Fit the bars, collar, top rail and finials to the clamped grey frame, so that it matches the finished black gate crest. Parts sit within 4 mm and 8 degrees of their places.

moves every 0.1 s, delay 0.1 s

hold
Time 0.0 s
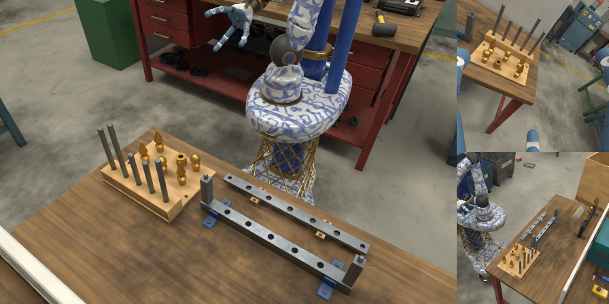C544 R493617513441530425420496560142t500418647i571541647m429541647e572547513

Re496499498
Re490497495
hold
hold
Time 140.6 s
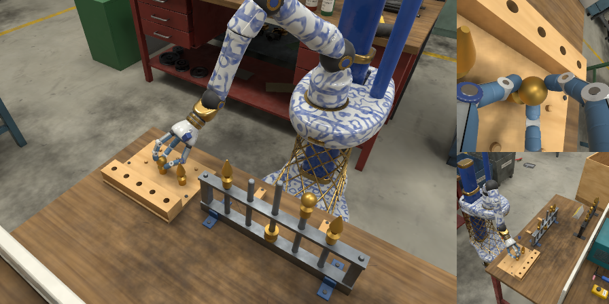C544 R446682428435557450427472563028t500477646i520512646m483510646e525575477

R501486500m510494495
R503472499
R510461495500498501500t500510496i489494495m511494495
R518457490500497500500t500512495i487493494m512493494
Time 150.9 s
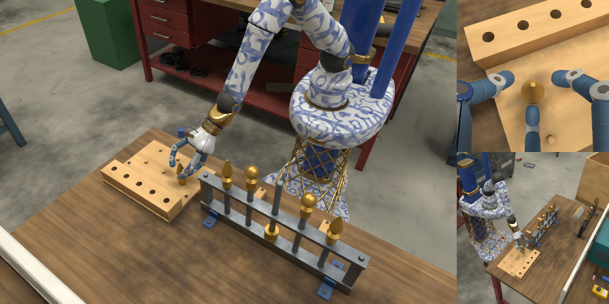C544 R463680417442572462482535592049t500468647i528516646m472516647e538567465

Rt500505500i496498500m505497500
hold
Rt500505500i496498500m505497500
Rt500505500i496498500m505497500
Rt500505500i496498500m505497500
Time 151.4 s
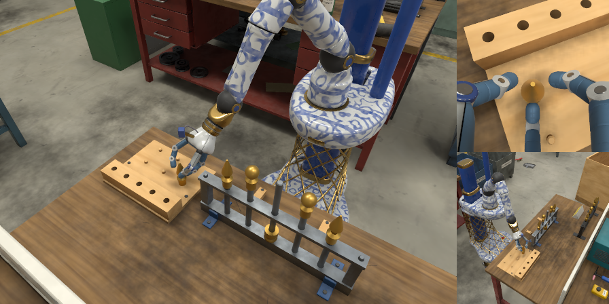C544 R463680417442572462482535592039t500473647i525514646m476513647e538567466

Rt500505500i496497500m505497499
Rt500505500i496497500m505497499
Rt500505500i496497500m505497500
Rt500505500i496498500m501500500
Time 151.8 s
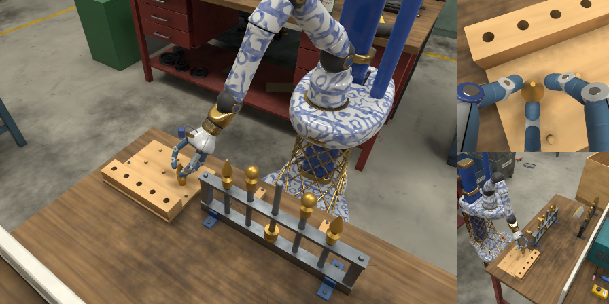C544 R463680417442572462482535592028t500479647i520511647m481510647e538567466

Rt500500499i496498500
Rt500502499i499499499m503498498
Rt500509496i491495495m512492494
Rt500515494i484491491m518489490
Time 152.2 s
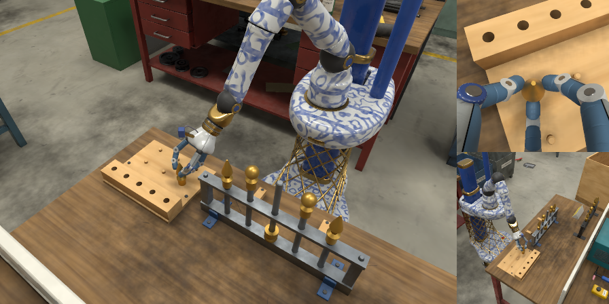C544 R463680417442572462482535592024t500480647i517510647m482511647e538567466

Rm518489491
hold
Rt500513494i484490491m518489490
Ri483490491
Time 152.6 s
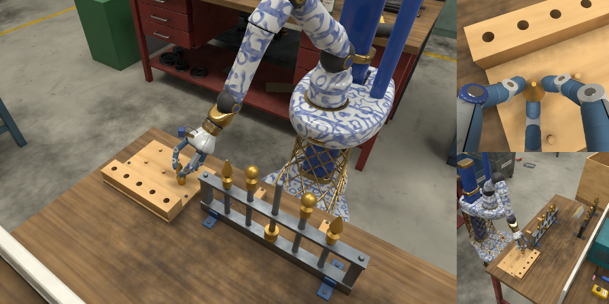C544 R463681417442572462482535592021t500482646i517510646m484510647e538567466

Rt500514493i483490490m518488489
Rt500515493i482490490m519488489
R501493500
R501481500t500515492i481489489m520487488
R504469498500498500500t500516492
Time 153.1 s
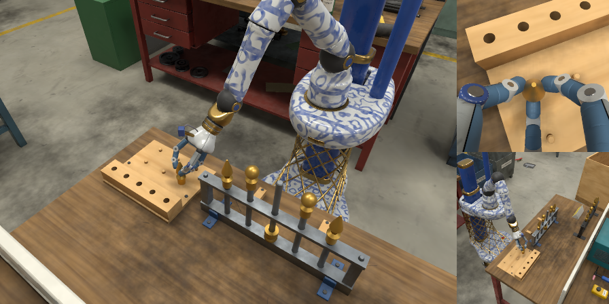C544 R464678417442572462482535592021t500483646i516510646m484510647e538567466

R509461495500497500500i480488488m521486487
R516458492500496500500t500517491i479487487m523485485
R525460487500494500500
R529463486500493500500
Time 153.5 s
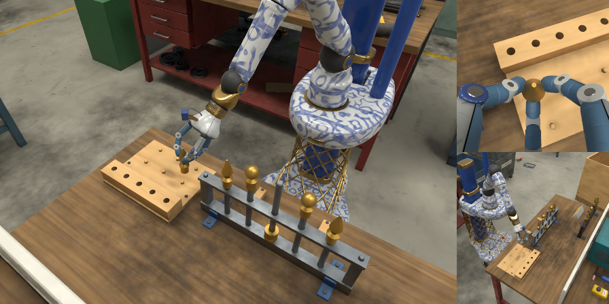C544 R469661414444572459478535591020t500483646i516510646m484510647e547558472

R531464485500493499500
R532464485501493499500
R533464485501492500500
R531463485500492500500
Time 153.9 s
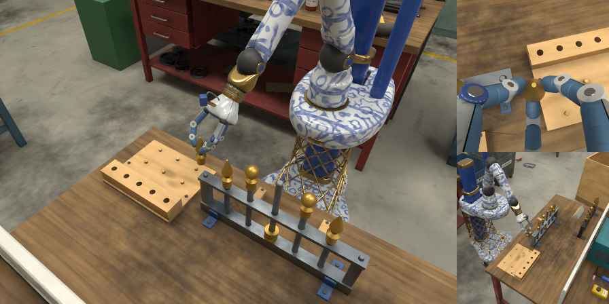C544 R483646407449573454468534589020t500483646i516510646m484510646e561550478

R529463485500492499500
R529463482500492499500
R529464479500492499500
R530466476500492499500
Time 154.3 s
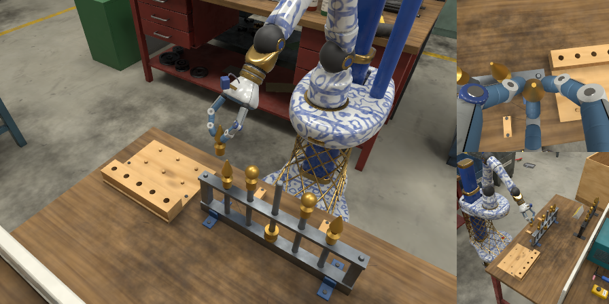C544 R497629400456573448458534584020t500483646i516510646m484509646e572545485

R530470473500493500500
R530473470500493500500
R530478467500493499500
R530482465500494499500
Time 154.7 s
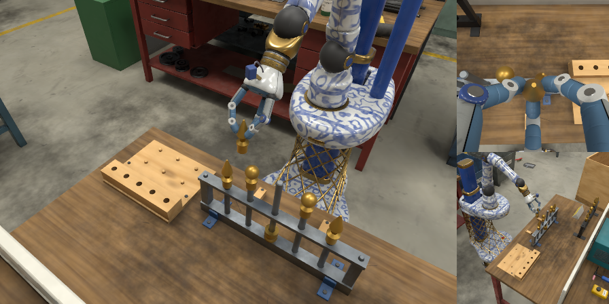C544 R510617388462574444449534579020t500483646i516509646m484509646e578544486

R530487463499494500500
R530493463499494500500
R527498466500495500500e489504486
R520504474500496500500
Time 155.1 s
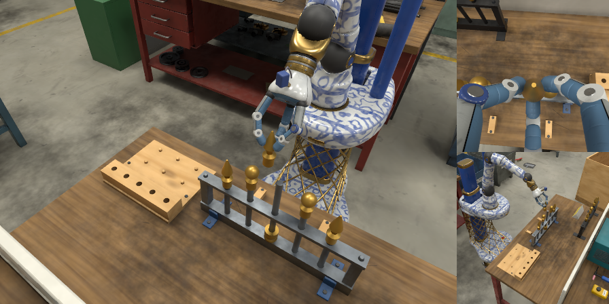C544 R524612372467574441443534575020t500483646i516510646m484509646e577545482

R511510484499497500500
R507510492499497500500
hold
hold
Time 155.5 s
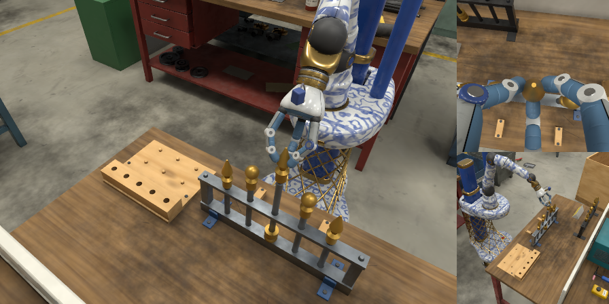C544 R529616365470574440440534572020t500483646i516509646m484509647e573546477

hold
hold
R500501500500500499500
R499503500501500499500
R498504501
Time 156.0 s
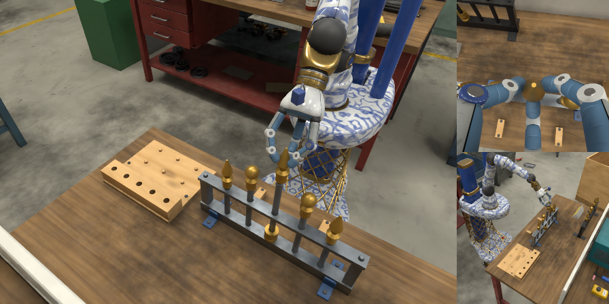C544 R529616365470574440440535572020t500483646i516509646m484509647e573546477

R499503501
R500503501
R500503500
R500504500501500499500
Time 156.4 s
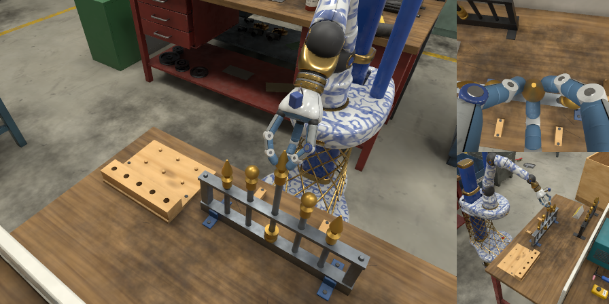C544 R528618365470575440440534572020t500483646i516509646m484509646e572547477

R500503500
R500503500500500500500
R501503501
R500504501
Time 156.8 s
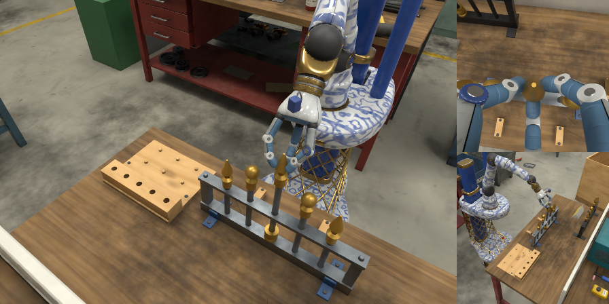C544 R528620365471575441440534573020t500483646i516509646m484509646e572547476

R500504501
R500505500
R500505500
R500505501
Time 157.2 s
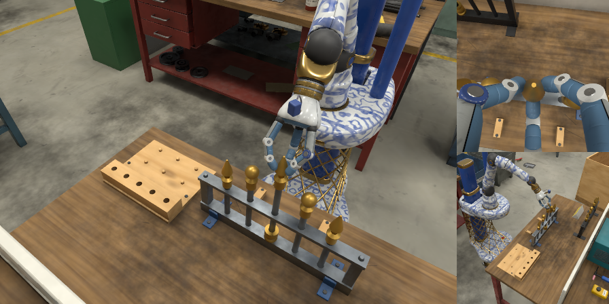C544 R528622365471575441440534573020t500483646i516509646m484509646e572547475

R500504501
R500503500
hold
hold
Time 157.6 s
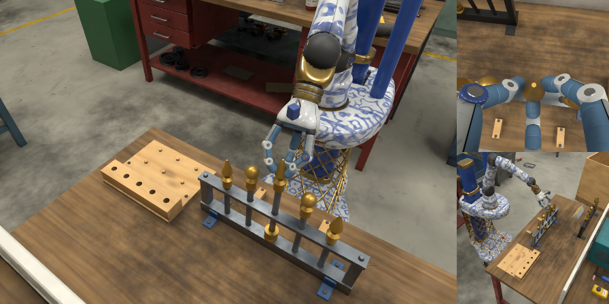C544 R528624365471575441440534573020t500483646i516509646m484509646e571547475

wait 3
R500500500
R500501500
hold
Rm522485486
hold
R500499500
hold
hold
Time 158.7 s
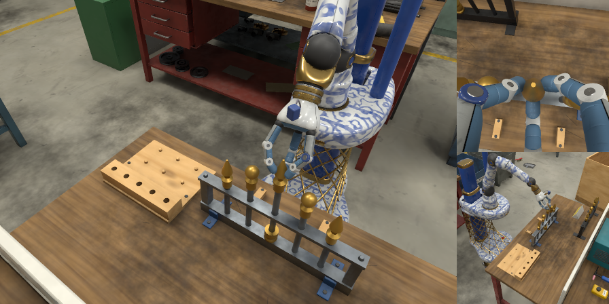C544 R528624366471575441440534573020t500482646i516509646m484509646e571547475

hold
R500500500t500515492i482489489m519487488
Rt500507497i492495496m508494496
Rt500499500i500500501m499500500
Rt500499500i501501500m499501500
Rt500499500i501501500m499501500
Rt500499499i501501499m499501499
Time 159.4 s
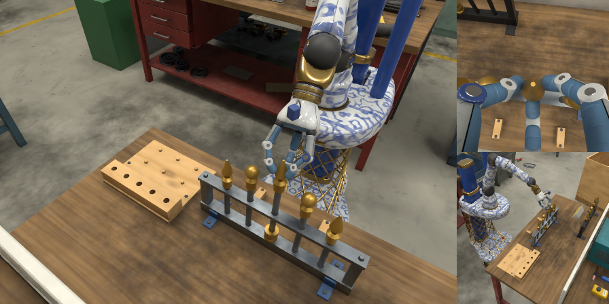C544 R528624365471575441440534573024t500480647i518510647m483510647e571547475

Rt500496500i503502500m496502500
Rt500493500i506503500m495503500
Rt500495500i504503500
Ri502501500
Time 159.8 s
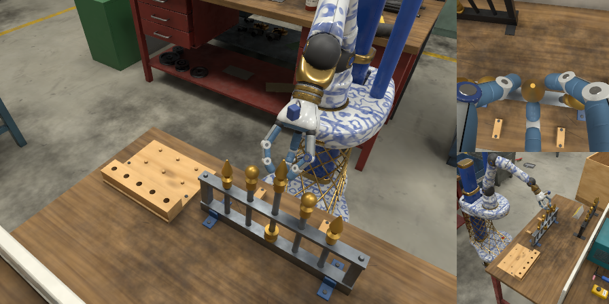C544 R528624365471575441440534573034t500475646i522512646m479513647e571547475

hold
hold
R504493509t500495500i504503500m495502500
R509486518t500489501i509505501m491505500
R512480522t500490500i509505500m491505500
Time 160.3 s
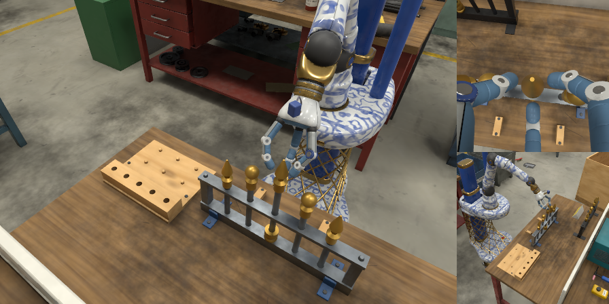C544 R530622368471575441440534573042t500471646i525514646m475514647e572547476

R512477524i506504500
R513472527i503502500
R513469528t500499500
R512473524
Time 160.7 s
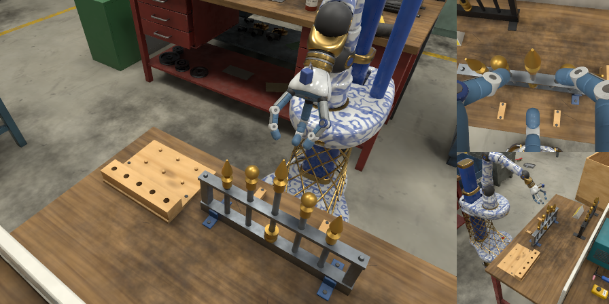C544 R535611379471575440440534572059t500463646i532519647m468519647e584543487

R509480517
R505489509
R502496503
hold
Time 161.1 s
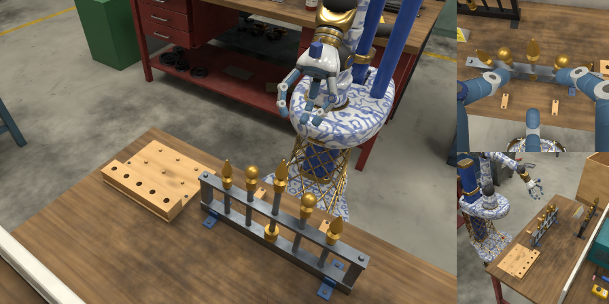C544 R539604386471575440440534572059t500462646i533519647m467519647e593543495

hold
hold
hold
hold
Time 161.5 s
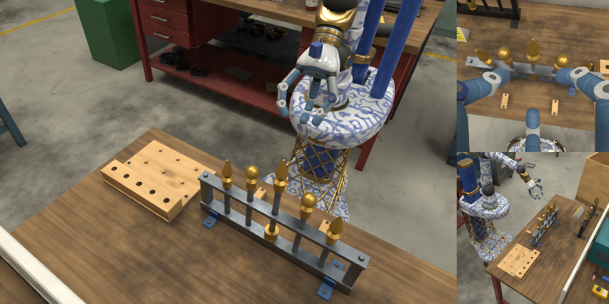C544 R539604386471575441440534572059t500462646i533519647m467519647e593543495

hold
hold
hold
hold
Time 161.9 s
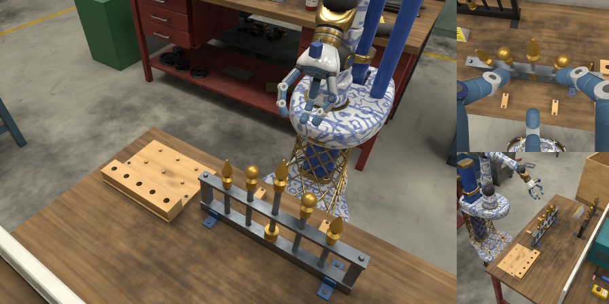C544 R539604386471575441440534572059t500462646i533519647m467519647e593543495

done
